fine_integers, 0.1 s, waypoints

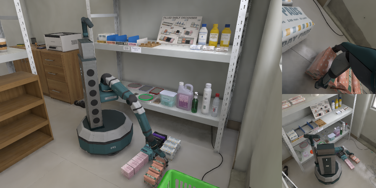R 334 -571 57, -8 -5 -100, 53 -85 0, 96, tips 15 -19 119, 21 113 120, 4 113 122. Base. Camera -311 -1660 1253, 36 84 -40, 92 -40 -1
33399,-57122,5651,29972,8565,-1427,9600,1491,-1896,11906,2090,11302,12049,382,11350,12157,0,0,0

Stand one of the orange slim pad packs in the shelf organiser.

33398,-57117,5126,29892,8538,-1414,9600,1496,-1896,11905,2086,11305,12047,385,11351,12153,8,0,1
